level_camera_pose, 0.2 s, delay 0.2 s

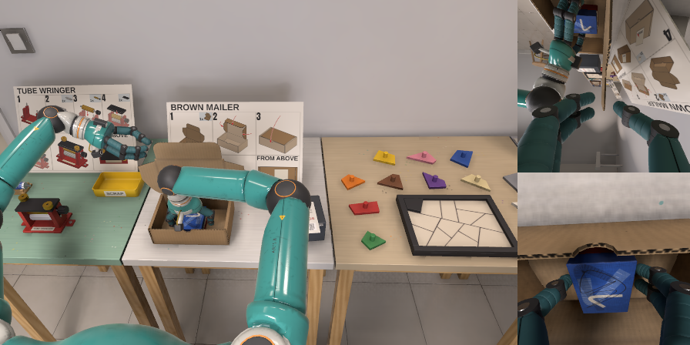R -232 817 756, 2 96 29, -100 1 5, 83, tips 0 -51 146, 12 49 146, -12 50 147. L -343 594 833, 92 39 -3, 3 -1 100, 24, tips 0 21 145, 12 -20 147, -12 -20 147. Base. Camera 840, -3 64 76, 100 5 0
R442704439502596529400501505083t500500500i500500500m500500500 L414648458592539497503499600024t500500500i500500500m500500500 B500500500

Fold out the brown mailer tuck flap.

R442706439503596529400502505084i500501501 L419650459592539497504499600016t500496500i500505500m500505500
